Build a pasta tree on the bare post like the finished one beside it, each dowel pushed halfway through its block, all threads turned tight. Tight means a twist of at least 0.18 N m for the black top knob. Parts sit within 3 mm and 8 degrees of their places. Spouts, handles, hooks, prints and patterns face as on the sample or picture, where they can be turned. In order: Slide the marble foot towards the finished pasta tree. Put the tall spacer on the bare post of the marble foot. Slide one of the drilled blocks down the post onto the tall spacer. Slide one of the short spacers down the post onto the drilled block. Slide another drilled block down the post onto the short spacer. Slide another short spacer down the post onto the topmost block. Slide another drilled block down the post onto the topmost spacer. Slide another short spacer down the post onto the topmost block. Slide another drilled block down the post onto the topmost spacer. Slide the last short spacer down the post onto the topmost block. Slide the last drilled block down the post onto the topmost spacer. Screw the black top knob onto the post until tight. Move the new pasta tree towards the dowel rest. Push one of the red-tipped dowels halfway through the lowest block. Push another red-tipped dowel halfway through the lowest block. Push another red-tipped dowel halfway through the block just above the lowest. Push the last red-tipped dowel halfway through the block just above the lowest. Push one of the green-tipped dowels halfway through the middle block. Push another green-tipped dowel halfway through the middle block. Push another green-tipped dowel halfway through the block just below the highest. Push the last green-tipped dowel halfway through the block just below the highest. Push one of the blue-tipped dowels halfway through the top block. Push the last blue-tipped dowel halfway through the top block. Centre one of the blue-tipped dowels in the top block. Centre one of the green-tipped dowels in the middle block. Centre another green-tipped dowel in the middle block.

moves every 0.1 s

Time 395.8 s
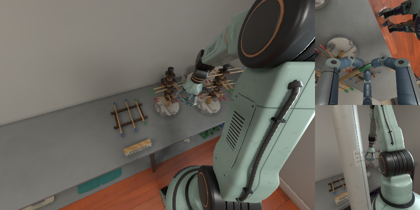C550 R539630362484598493439484422021t500482633i516509633m484509632e545517295 E478550

R489498528
R490497525
R491497522
R494498515
R497499509
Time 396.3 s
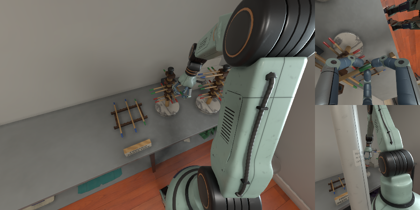C550 R535629374484598493439484422021t500482633i516509633m484509632e544522303 E478550

R499500504
hold
R500500500
hold
R500498500t500498500i502501500m499501500
R501491498
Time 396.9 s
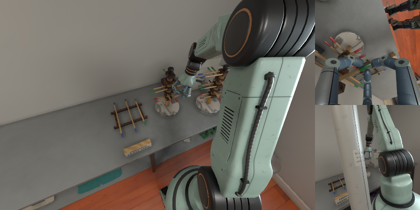C550 R535628374484598493439485422022t500481633i516510633m484509632e544522304 E478550

R501482496500502500500t500499500i501500500
R493474492499506499500
R481472487498511498500
R468478486498515498500
R460486488498517498500
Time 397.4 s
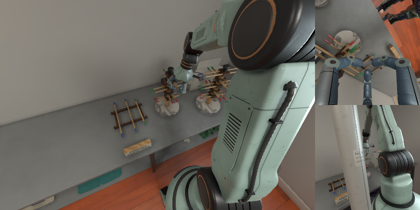C550 R525616369485599495425485435023t500480633i517510633m483510632e541518294 E478550

R457496492498517497500
R455504495498518497500
R455511499498518498500
R456516502498518498500
R458522505498518498500
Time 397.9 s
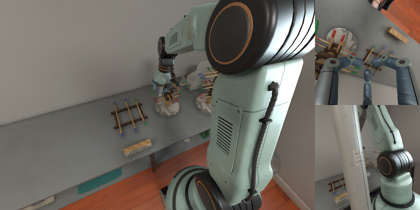C550 R501621367490599495407489464023t500480633i517510633m483510632e533519295 E478550

R459526508499518498500
R461530510499518499500
R462532510499518499500
R464534510500518498500
R466535510500518498500
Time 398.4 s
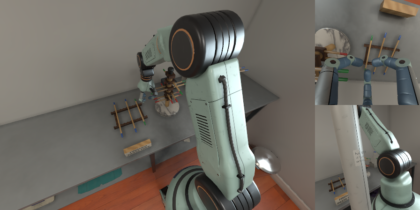C550 R480638373493600497400493497023t500480633i517510633m483510632e521529308 E478550

R469537510500518498500
R474539511500518498500
R479541513500519499500
R484542515500519499500
R488544517501518498500
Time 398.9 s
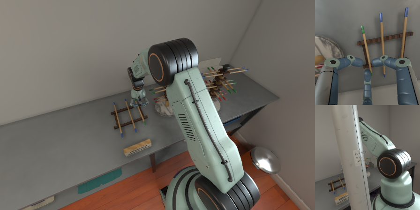C550 R468660380497600498405498531023t500480633i517510633m483510632e508545320 E478550

R491545518501517498500
R493546519501518499500
R495545519501517499500
R498535515501513499500
R499523510501509499500
